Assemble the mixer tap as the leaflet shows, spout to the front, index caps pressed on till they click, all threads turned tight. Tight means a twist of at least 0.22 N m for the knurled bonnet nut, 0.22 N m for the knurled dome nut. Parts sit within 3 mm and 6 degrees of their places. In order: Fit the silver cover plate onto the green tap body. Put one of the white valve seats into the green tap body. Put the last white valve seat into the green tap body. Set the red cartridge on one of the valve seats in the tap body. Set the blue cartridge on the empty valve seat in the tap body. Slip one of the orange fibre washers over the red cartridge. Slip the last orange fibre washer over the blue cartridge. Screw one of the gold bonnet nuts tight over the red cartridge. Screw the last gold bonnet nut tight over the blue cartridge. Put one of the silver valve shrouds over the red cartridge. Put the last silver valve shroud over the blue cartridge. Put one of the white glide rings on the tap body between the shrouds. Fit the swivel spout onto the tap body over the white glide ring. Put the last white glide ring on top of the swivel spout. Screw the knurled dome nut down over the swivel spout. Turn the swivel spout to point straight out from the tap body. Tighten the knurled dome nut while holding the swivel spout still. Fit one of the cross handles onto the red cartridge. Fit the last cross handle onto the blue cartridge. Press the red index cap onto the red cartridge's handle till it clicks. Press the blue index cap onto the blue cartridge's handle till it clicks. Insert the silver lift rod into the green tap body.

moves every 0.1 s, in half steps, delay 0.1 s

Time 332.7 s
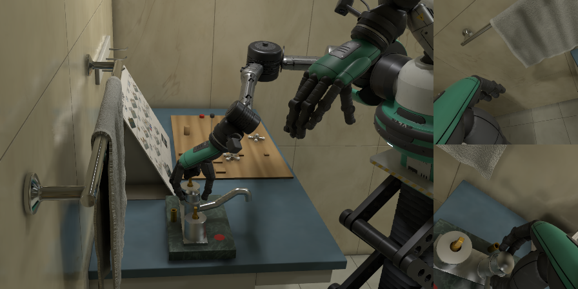C524 R492643503500600501400500494038t516520625i524573626m506573626r490543557l478541552e537581587 L545569432501600500590499544096t515512623i521394624m504394625r487393622l472396602e625577419

R501500502497400499500r500499504
R498498501497406499500r500501503l500500503
R498500501497412499500r500500502l500500502
R498498501497416499500r500500502
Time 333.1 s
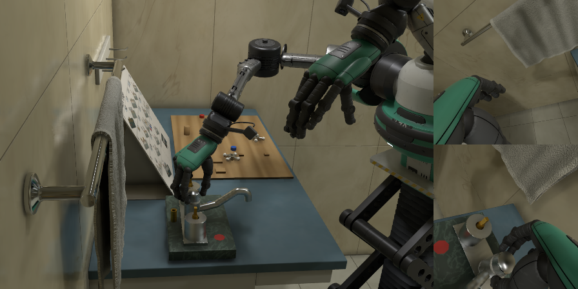C524 R493643503500600501429501430038t516520625i524573626m506573626r490541563l479539558e539582599 L545569432501600500590499544096t515512623i521394624m504394625r487393622l472396602e625577419

R497498499497416499500
R497500499497414499500r500499501l501500501
R499500498499408498500r500499501
R500500500499408498500t499506500i500495500m500495500e492520433
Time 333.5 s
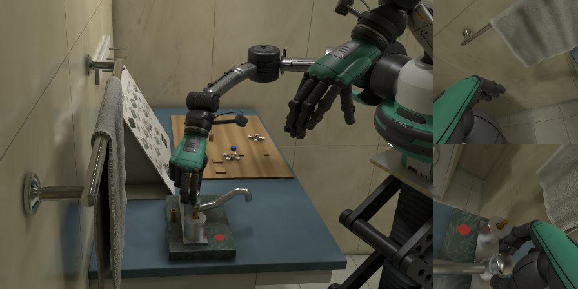C524 R492643503499600501482501402038t516520625i524573626m506573626r490541565l479539559e539587598 L545569432501600500590499544096t515512623i521394624m504394625r487393622l472396602e625577419

R502498499499424498500i500494500m500494500
R500498500499448498500t500506500i500494500m500494500
R500498500500472500500t500501500i500494500m500494500
Rt499501499i500494500m500499499
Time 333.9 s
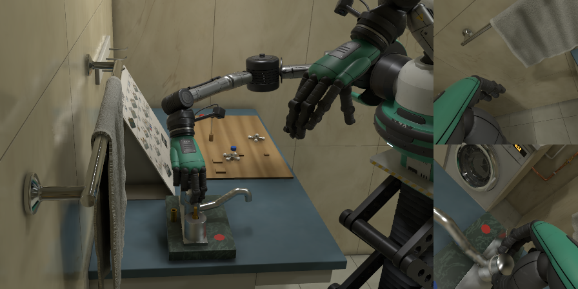C524 R493643503500600500534500406029t516524625i524567626m506568626r490540566l479539560e537590585 L545569432501600500590499544096t515512623i521394624m504394625r487393622l472396602e625577419

R500500500501496502500t499512497i499495499m500495498
R498500501500504500500t501527492i498490496m499490495r500500497l500500498
R500500500500526500500t502537486i497484494m499484493
R500498500500552500500t502537485i497483494m499483493r500500497l501500497
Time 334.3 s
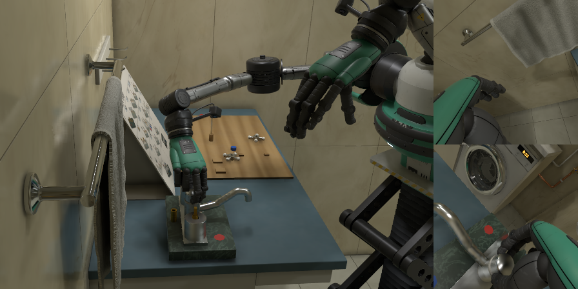C524 R493643503500600500538500408026t516525625i524565626m506567625r490540565l479539559e537591584 L545569432501600500590499544096t515512623i521394624m504394625r487393622l472396602e625577419

R500498500500574500500r500500497e504482569
R500500500501586502500l501500498
R500500500499588503500i498483494r500500497l500500498
R500500500498586501500l500500498
